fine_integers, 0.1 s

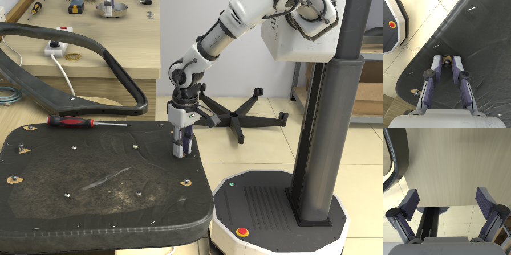R 679 -248 240, 0 0 -100, 0 -100 0, 96. L 437 465 90, 0 0 -100, 72 69 0, 20. Camera 516 1561 767, -8 -87 -49, -100 6 5
67925,-24768,23953,31389,-16,-27,9600,43711,46511,9027,12346,28869,44,1969

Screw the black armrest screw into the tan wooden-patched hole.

67953,-24772,23929,31398,-17,-15,9600,43714,46463,9013,12442,28833,47,1940
